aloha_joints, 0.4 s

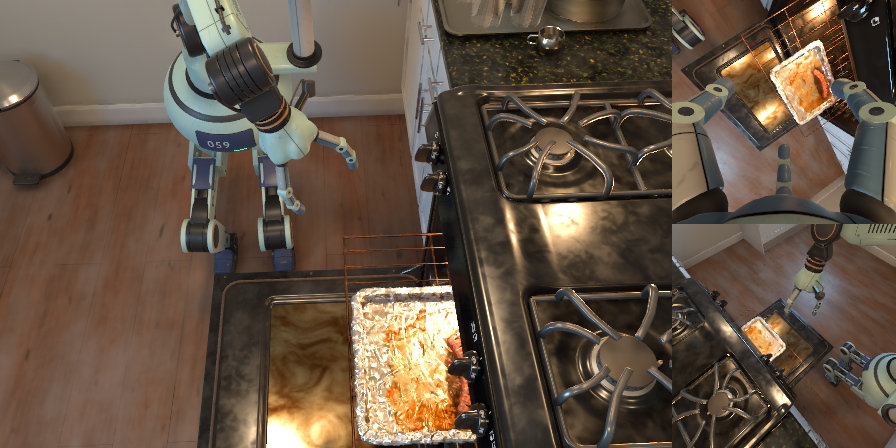R joints -19 11 81 18 73 -18, 468 239 676, -6 36 -93, 86 49 14, 117, tips 0 -68 147, 57 33 148, -57 33 148. Torso joints 66. Camera 1168 268 1467, -60 0 -80, 3 100 -2
[-0.331, 0.188, 1.415, 0.313, 1.273, -0.312, 0.82, 0.000, -0.068, 0.147, 0.057, 0.033, 0.148, -0.057, 0.033, 0.148, 0.066]

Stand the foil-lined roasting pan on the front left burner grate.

[-0.323, 0.287, 1.488, 0.464, 1.093, 0.032, 0.88, 0.000, -0.070, 0.146, 0.061, 0.035, 0.147, -0.061, 0.035, 0.147, 0.066]
